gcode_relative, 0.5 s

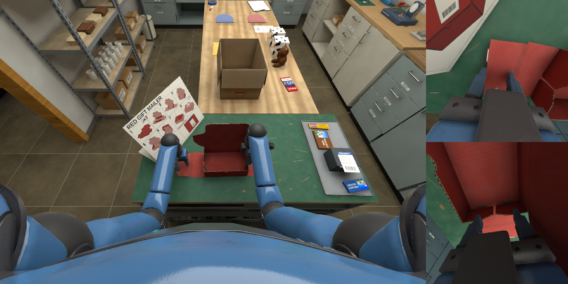R 491 -178 77, 1 -1 -100, 100 3 1, 69. L 474 170 28, 1 -8 -100, 3 -100 8, 47. Base. Head 0 58. Camera 94 3 850, 53 0 -85, 0 -100 0

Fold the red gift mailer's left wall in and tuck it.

T1 G91 G1 X0.0 Y0.0 Z0.0 A0.0 B0.0 C0.0 S69.8
T2 G91 G1 X1.5 Y-36.8 Z46.4 A-12.1 B-0.3 C-0.1 S21.4
M100 (base) 0.1 0.2 0.0
